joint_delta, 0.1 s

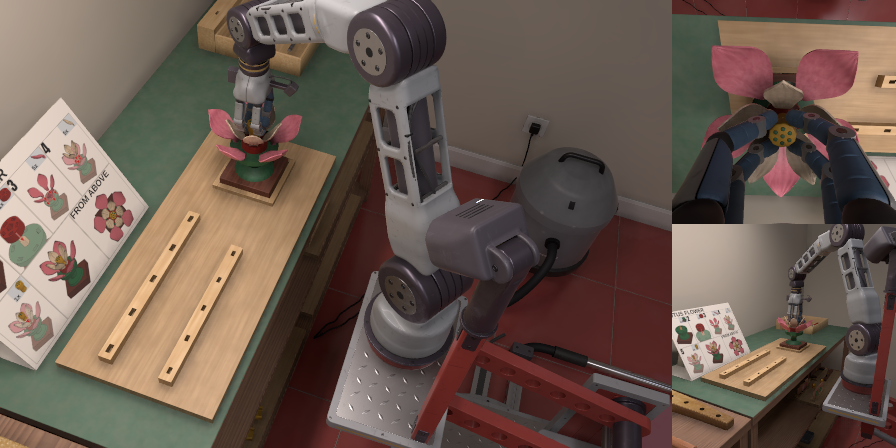R joints 33 18 105 0 57 -125, 726 -281 183, 0 0 -100, -2 100 0, 8, tips 18 -14 146, 18 10 146, -18 10 147, -18 -14 146. Torso joints 352. Base. Camera 357 686 1147, 11 -62 -78, -96 -28 9

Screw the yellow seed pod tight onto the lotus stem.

R500501498498501821492t500508496i500487495m500486493r500513494 B500500500
